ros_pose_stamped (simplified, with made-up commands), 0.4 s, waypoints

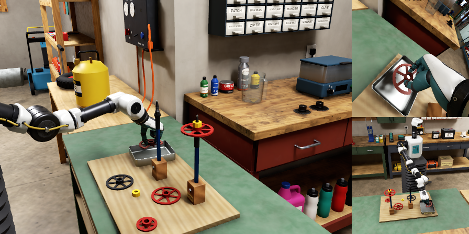R 710 -85 92, 0 17 -99, 100 0 0, 14, tips 15 27 124, 15 66 126, 7 45 65, -10 42 58, -22 41 53. Base. Camera 129 -1136 650, 52 78 -35, 83 -56 -1
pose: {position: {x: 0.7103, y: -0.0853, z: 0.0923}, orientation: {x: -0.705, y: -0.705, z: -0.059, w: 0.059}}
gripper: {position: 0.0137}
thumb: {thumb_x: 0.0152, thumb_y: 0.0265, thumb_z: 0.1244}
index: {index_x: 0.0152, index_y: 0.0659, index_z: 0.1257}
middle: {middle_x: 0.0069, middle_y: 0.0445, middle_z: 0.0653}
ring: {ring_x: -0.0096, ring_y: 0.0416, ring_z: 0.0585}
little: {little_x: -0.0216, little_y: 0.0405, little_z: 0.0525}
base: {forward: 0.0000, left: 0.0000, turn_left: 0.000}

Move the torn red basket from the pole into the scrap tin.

pose: {position: {x: 0.7126, y: -0.0866, z: 0.0881}, orientation: {x: -0.705, y: -0.704, z: -0.059, w: 0.059}}
gripper: {position: 0.0000}
thumb: {thumb_x: 0.0154, thumb_y: 0.0328, thumb_z: 0.1232}
index: {index_x: 0.0160, index_y: 0.0593, index_z: 0.1243}
middle: {middle_x: 0.0068, middle_y: 0.0446, middle_z: 0.0655}
ring: {ring_x: -0.0097, ring_y: 0.0416, ring_z: 0.0586}
little: {little_x: -0.0211, little_y: 0.0407, little_z: 0.0523}
base: {forward: 0.0000, left: -0.0002, turn_left: 0.000}
